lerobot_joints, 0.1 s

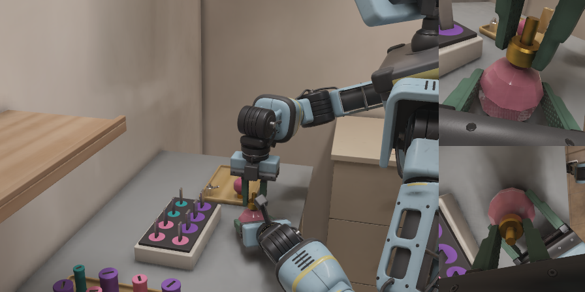R joints 92 -8 -77 79 -113 100 166, 431 119 94, 0 0 -100, -99 -11 0, 30. L joints 21 45 -33 120 -114 19 -31, 430 118 36, 58 -77 -27, -80 -60 0, 75. Torso joints 446. Base. Camera 83 1128 660, 37 -85 -37, -92 -40 0
{"right_j1.pos": 92.3, "right_j2.pos": -7.7, "right_j3.pos": -77.3, "right_j4.pos": 78.6, "right_j5.pos": -112.8, "right_j6.pos": 100.4, "right_j7.pos": 165.7, "right_grip.pos": 28, "left_j1.pos": 21.2, "left_j2.pos": 44.7, "left_j3.pos": -32.8, "left_j4.pos": 119.7, "left_j5.pos": -114.0, "left_j6.pos": 19.1, "left_j7.pos": -31.4, "left_grip.pos": 68, "t1.pos": 445.7, "forward.pos": 0.0, "left.pos": 0.0, "turn_left.pos": 0.0}

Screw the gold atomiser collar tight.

{"right_j1.pos": 92.4, "right_j2.pos": -7.7, "right_j3.pos": -77.4, "right_j4.pos": 78.6, "right_j5.pos": -112.6, "right_j6.pos": 100.2, "right_j7.pos": 164.2, "right_grip.pos": 37, "left_j1.pos": 20.8, "left_j2.pos": 44.3, "left_j3.pos": -32.3, "left_j4.pos": 119.8, "left_j5.pos": -114.8, "left_j6.pos": 19.3, "left_j7.pos": -30.9, "left_grip.pos": 59, "t1.pos": 445.8, "forward.pos": -0.1, "left.pos": 0.1, "turn_left.pos": 0.0}
